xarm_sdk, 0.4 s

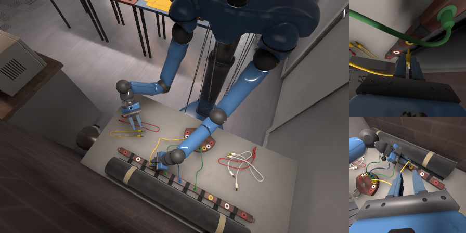R 571 -256 271, 58 58 -58, 71 -71 0, 27. L 697 -121 94, 34 -59 -73, 90 43 7, 14. Base. Camera 772 80 1080, -38 -20 -90, -43 90 -1
right.set_servo_cartesian([571.4, -255.7, 270.9, 179.9, -54.7, 45.2])
right.set_gripper_position(248)
left.set_servo_cartesian([697.4, -121.5, 94.1, 174.3, 42.7, 111.5])
left.set_gripper_position(129)
base.move(0.0, 0.0, 0.0)

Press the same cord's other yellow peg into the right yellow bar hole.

right.set_servo_cartesian([571.2, -255.9, 271.0, 179.9, -54.8, 45.2])
left.set_servo_cartesian([702.4, -119.9, 76.5, 179.6, 44.6, 119.2])
left.set_gripper_position(4)
